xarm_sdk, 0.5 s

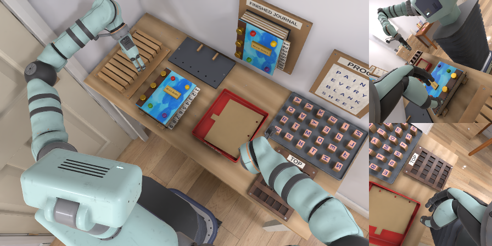R 394 -160 162, 29 64 -71, -28 -65 -71, 20, tips 13 23 104, 20 56 105, 5 56 105. L 489 328 173, 0 0 -100, 30 96 0, 40, tips 13 -13 104, 20 -66 105, 5 -65 105. Base. Camera 163 -223 1029, 24 29 -92, 54 -83 -12
right.set_servo_cartesian([393.7, -159.9, 162.2, -135.1, -0.2, -23.9])
right.set_gripper_position(212)
right.move_thumb(13.0, 23.4, 104.0)
right.move_index(19.6, 56.2, 104.9)
right.move_middle(5.4, 55.9, 105.4)
left.set_servo_cartesian([488.8, 328.4, 172.9, 180.0, -0.2, 162.8])
left.set_gripper_position(421)
left.move_thumb(12.9, -13.0, 104.5)
left.move_index(20.3, -65.7, 105.2)
left.move_middle(5.1, -65.4, 105.1)
base.move(0.0, 0.0, 0.0)

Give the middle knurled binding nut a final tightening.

finish()
